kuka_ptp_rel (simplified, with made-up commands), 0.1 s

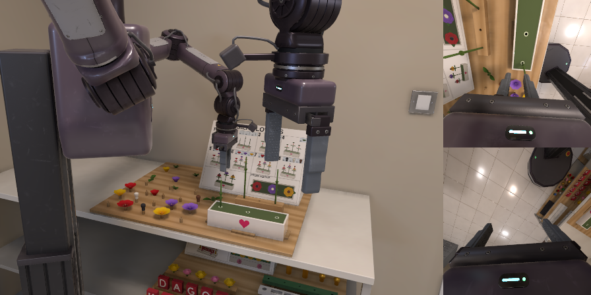R joints 27 138 -18 124 -76 43 111, 290 -439 458, 0 0 -100, 0 100 0, 110. L joints 106 54 -122 119 -69 -1 -63, 397 231 212, 0 0 -100, -58 -81 0, 27. Torso joints 834. Base. Camera 75 -857 622, 26 92 -29, 96 -26 3

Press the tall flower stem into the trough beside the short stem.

L: PTP_REL {A1 1.23, A2 0.56, A3 0.45, A4 -2.70, A5 -1.36, A6 1.98, A7 -3.09}
L: GRIP(28.1)
